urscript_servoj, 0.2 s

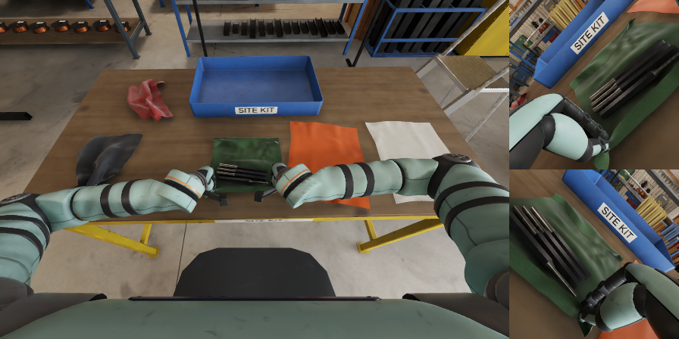R joints 55 41 -79 127 53 -107 131, 368 -61 25, -1 7 -100, 100 3 -1, 0, tips 13 32 105, 18 42 105, 2 39 104. L joints 38 48 -64 134 50 -110 120, 355 128 29, -1 -4 -100, -100 -2 1, 0, tips 13 -32 104, 18 -41 105, 4 -38 104. Torso joints 302. Base. Head 0 55. Camera 99 0 556, 52 0 -86, 0 -100 0
servoj([0.9586, 0.7087, -1.3739, 2.2084, 0.9280, -1.8668, 2.2787]) # right
rq_move(255) # right
set_thumb([0.013, 0.032, 0.105]) # right
set_index([0.018, 0.042, 0.105]) # right
set_middle([0.002, 0.039, 0.104]) # right
servoj([0.6617, 0.8447, -1.1193, 2.3420, 0.8729, -1.9228, 2.0911]) # left
rq_move(255) # left
set_thumb([0.013, -0.032, 0.104]) # left
set_index([0.018, -0.041, 0.105]) # left
set_middle([0.004, -0.038, 0.104]) # left
set_torso([0.302])
set_base([0.000, 0.000, 0.0000])
set_head([0.0000, 0.9593])

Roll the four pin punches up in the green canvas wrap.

servoj([0.9837, 0.7197, -1.3470, 2.1964, 0.9967, -1.8472, 2.2495]) # right
set_thumb([0.017, 0.063, 0.088]) # right
set_index([0.015, 0.021, 0.094]) # right
set_middle([0.004, 0.032, 0.099]) # right
servoj([0.6898, 0.8532, -1.0909, 2.3394, 0.9506, -1.9270, 2.0747]) # left
set_thumb([0.017, -0.061, 0.089]) # left
set_index([0.015, -0.020, 0.094]) # left
set_middle([0.004, -0.030, 0.099]) # left
set_base([0.000, 0.000, -0.0003])
